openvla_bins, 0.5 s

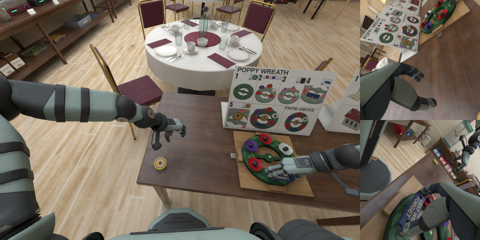R 377 207 524, -1 63 78, -99 -12 8, 78, tips 13 -6 104, 20 85 105, 6 85 105, -8 35 49. L -19 71 588, 0 61 79, -88 38 -28, 50, tips 12 -8 105, 20 -70 105, 6 -71 105, -8 -34 56. Base. Camera 604, 0 -62 -79

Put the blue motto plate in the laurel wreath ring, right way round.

129 133 141 128 124 121 201 128 128 128 128 128 128 128 128 128 128 128 128 128 128 128 128 128 128 158 128 128 128 128 128 128 128 128 128 128 128 128 128 128 128
